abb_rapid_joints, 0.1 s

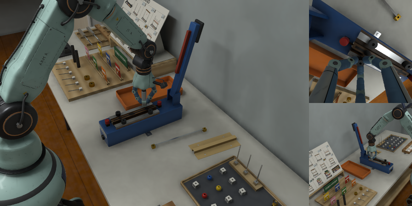R joints -11 26 107 -2 39 -169, 454 90 106, 0 1 -100, -100 -2 0, 13, tips 0 -15 146, 13 7 145, -13 7 146. Torso joints 268. Base. Camera 13 -769 863, 39 68 -62, 87 -49 0
MoveAbsJ [-10.7,26.0,106.5,-1.9,39.4,-169.0], vmax, fine, tool0;
g_MoveTo 13.5;
Set_thumb [0.0,-14.6,145.9];
Set_index [12.8,7.1,145.2];
Set_middle [-13.0,7.5,146.4];
Set_torso [267.5];
Set_base [0.0,0.0,0.0];

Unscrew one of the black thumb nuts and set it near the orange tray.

MoveAbsJ [-10.7,26.0,106.5,-1.9,39.4,-168.8], vmax, fine, tool0;
g_MoveTo 0.1;
Set_thumb [0.0,-6.6,141.9];
Set_index [3.8,4.1,141.2];
Set_middle [-2.0,0.5,139.4];
